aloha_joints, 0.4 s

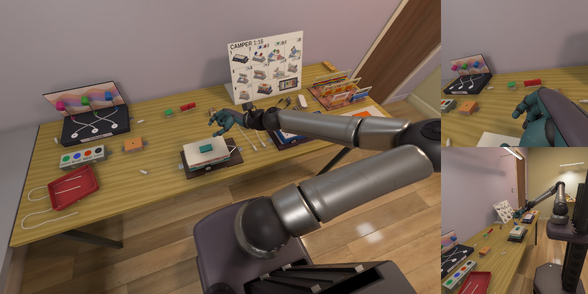R joints 89 60 74 125 16 18 -31, 451 11 173, 0 81 -59, 100 0 0, 27, tips 15 18 124, 15 76 125, 6 44 74, -10 40 66, -21 40 59. Torso joints 659. Base. Camera 8 130 733, 52 -18 -83, -32 -95 0
[1.559, 1.042, 1.296, 2.181, 0.277, 0.318, -0.539, 0.28, 0.015, 0.018, 0.124, 0.015, 0.076, 0.125, 0.006, 0.044, 0.074, -0.010, 0.040, 0.066, -0.021, 0.040, 0.059, 0.659, 0.000, 0.000, 0.000]

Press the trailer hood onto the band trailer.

[1.566, 1.041, 1.301, 2.155, 0.280, 0.352, -0.533, 0.28, 0.015, 0.018, 0.124, 0.015, 0.076, 0.125, 0.007, 0.043, 0.073, -0.010, 0.040, 0.066, -0.021, 0.040, 0.059, 0.659, 0.000, 0.000, 0.000]
